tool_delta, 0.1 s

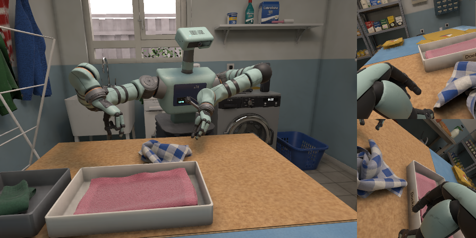R -210 219 674, 0 100 0, 87 0 -50, 20, tips 13 17 104, 13 63 106, 5 37 62. L 58 275 789, -49 81 -33, -33 18 93, 17, tips 13 -19 104, 13 -60 105, 5 -37 63. Base. Camera 1161, -1 25 97, 100 2 0

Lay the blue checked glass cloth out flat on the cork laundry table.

R501501499500500500501t500500500i500500499m500500500 L499500499500500500501t500500500i500500500m500501500 B500500500
